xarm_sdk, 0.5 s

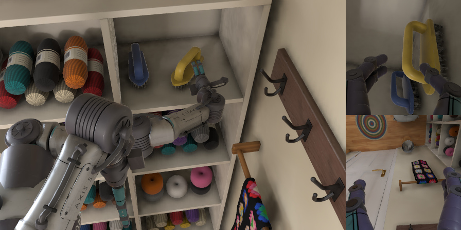R 235 -70 292, 6 0 -100, 0 100 0, 83, tips 0 -50 96, 8 49 97, -8 49 97. L 457 408 96, -3 99 -13, 16 -12 -98, 36, tips 0 24 96, 8 -23 97, -8 -23 97. Camera 269 -363 798, 10 65 -75, 99 -15 0
right.set_servo_cartesian([235.1, -70.1, 291.8, 179.8, 3.6, 179.9])
right.set_gripper_position(850)
right.move_thumb(0.0, -49.8, 96.1)
right.move_index(7.6, 49.0, 96.9)
right.move_middle(-7.6, 49.0, 96.9)
left.set_servo_cartesian([457.3, 408.4, 96.3, -97.3, -8.7, 2.7])
left.set_gripper_position(365)
left.move_thumb(0.0, 24.2, 96.2)
left.move_index(7.6, -22.9, 97.0)
left.move_middle(-7.6, -22.9, 97.0)

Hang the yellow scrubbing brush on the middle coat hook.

right.set_servo_cartesian([235.1, -69.9, 291.8, 179.9, 3.6, 179.9])
left.set_servo_cartesian([445.6, 436.8, 85.6, -97.4, -8.7, 2.7])
left.set_gripper_position(371)
left.move_thumb(0.0, 23.9, 96.2)
left.move_index(7.6, -23.2, 97.1)
left.move_middle(-7.6, -23.2, 97.1)
